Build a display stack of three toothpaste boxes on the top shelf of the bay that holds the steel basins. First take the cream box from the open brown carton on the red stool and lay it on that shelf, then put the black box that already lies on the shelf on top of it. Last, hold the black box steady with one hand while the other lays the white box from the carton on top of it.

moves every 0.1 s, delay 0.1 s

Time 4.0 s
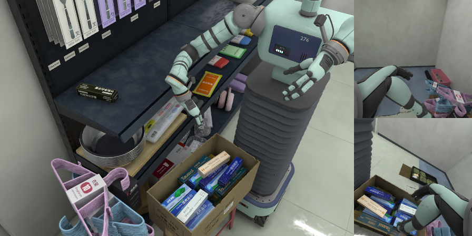C544 R525716469507598520558512419065t513501604i518578605m503578605e520683550 L576610400432571520528500596081t513510603i518411604m503410605e684601414

R512541472503489500500
R512544479499494500500
R513548486496500501500
R514550494494503502500
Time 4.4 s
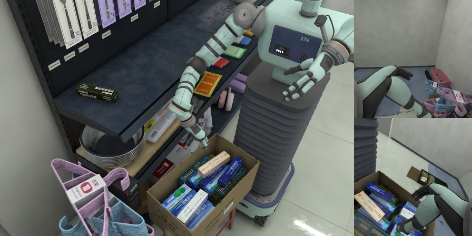C544 R531735457505597524569514429065t513501604i518578605m503578605e528688533 L576610400432571520529500596081t513510603i518411604m503410605e684601414

R514551502493503501500
R513550507494503501500
R514550510495503501500
R516549514495502501500
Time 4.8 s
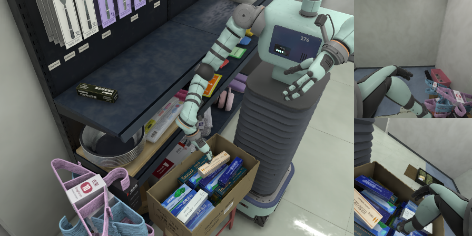C544 R537758457504599515566509425065t513501604i518578605m503578605e538697533 L576610400432571520529500596081t513510603i518411604m503410605e684601414

R518548518495502501500
R519545522495502501500
R519541526495502501500
R517534527495502501500
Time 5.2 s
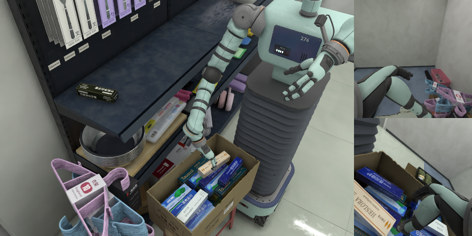C544 R545779465504600508564504423065t513501604i518578605m503578605e548704538 L576610400432571520529500596081t513510603i518411604m503410605e684601414

R515527525496502501500
R512519521497501500500
R509512516498500500500
R505506509
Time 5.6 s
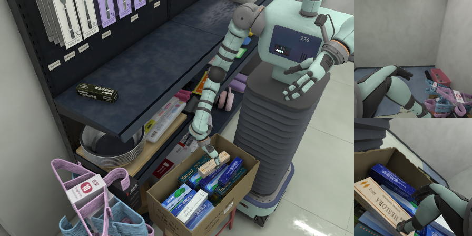C544 R551791475503600502562500422065t513501604i518578605m503578605e555708547 L576610400432571520529500596081t513510603i518411604m503410605e684601414

hold
hold
hold
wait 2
R500497501 L501497502
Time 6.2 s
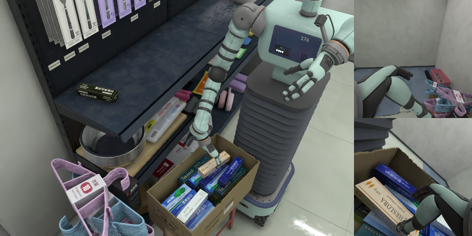C544 R552792476503600502563500422065t513501604i518578605m503578605e556709548 L576610400432571520529500596081t513510603i518411604m503410605e684601414

hold
R501498501 L501497502
hold
hold
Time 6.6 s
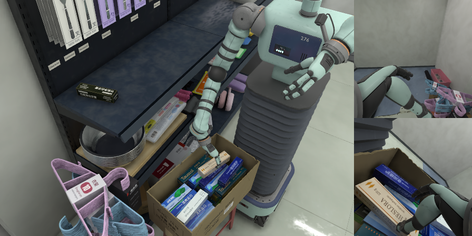C544 R552791476503600502563500422065t513501604i518578605m503578605e556709548 L576609400432571520529500596081t513510603i518411604m503410605e684601414

R508504509
R515510515
R513518512500501500500
R506525507
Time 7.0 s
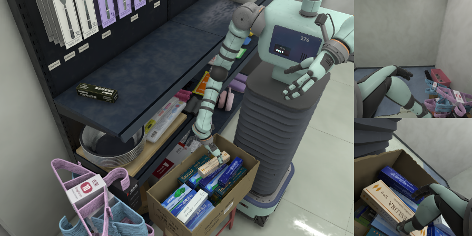C544 R556795480503600502562500422065t513501604i518578605m503578605e558710551 L576609400432571520529500596081t513510603i518411604m503410605e684601414

R502524503
R501518501
R500508500 L500499501
hold
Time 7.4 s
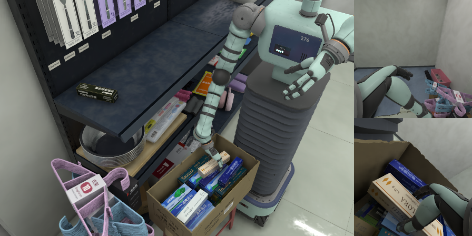C544 R556805481503600502562500422065t513501604i518578605m503578605e560709543 L576609400432571520529500596081t513510603i518411604m503410605e684601414

hold
Rt500504500i500497500m500497500
R501499501t500510500i500492500m500492500
Rt500513500i500488500m500488500
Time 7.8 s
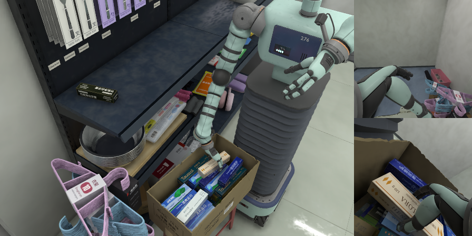C544 R556805481503600502562500422062t513502604i518577605m503577605e560709542 L576609400432571520529500596081t513510603i518411604m503410605e684601414

Rt500513500i500488500m500488500
Rt500501500i500501500m500501500
Rt500502500i500502500m500503500
Rt500507500i500499500m500502500
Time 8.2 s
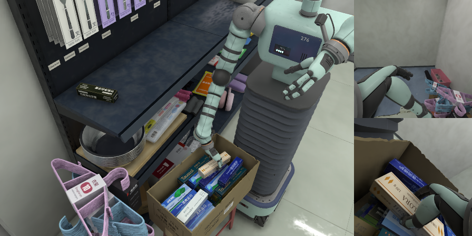C544 R557805481503600502562500422045t513511604i518569606m503569605e560709542 L576609400432571520529500596081t513510603i518411604m503410605e684601414

Rt500513498i500491499m500495499
hold
Rt501511498i500490499m500494499
Rt501511498
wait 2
R500483500
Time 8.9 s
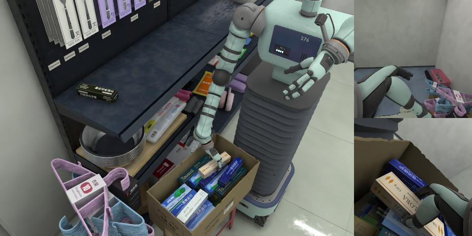C544 R557805481503600502562500422041t513514604i518567605m503568605e560709542 L576609400432571520529500596081t513510603i518411604m503410605e684601414

R499467499
R495458492
R489455482
R482459471
